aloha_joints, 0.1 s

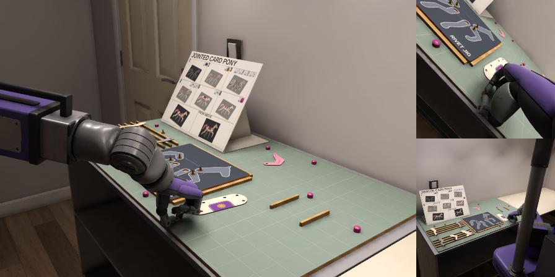R joints 35 81 35 35 -64 -69, 562 -237 8, 0 0 -100, 92 39 0, 0, tips 18 36 104, 19 58 104, 6 33 77, -8 29 70, -17 31 61. Torso joints 697. Base. Camera 326 -933 452, 38 86 -33, 91 -41 0
[0.616, 1.417, 0.035, 0.605, -1.123, -1.203, 0.00, 0.018, 0.036, 0.104, 0.019, 0.058, 0.104, 0.006, 0.033, 0.077, -0.008, 0.029, 0.070, -0.017, 0.031, 0.061, 0.697, 0.000, 0.000, 0.000]

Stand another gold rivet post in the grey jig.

[0.616, 1.435, 0.033, 0.600, -1.138, -1.192, 0.00, 0.018, 0.037, 0.102, 0.019, 0.055, 0.102, 0.006, 0.033, 0.077, -0.008, 0.029, 0.069, -0.017, 0.032, 0.063, 0.698, 0.000, 0.000, 0.000]
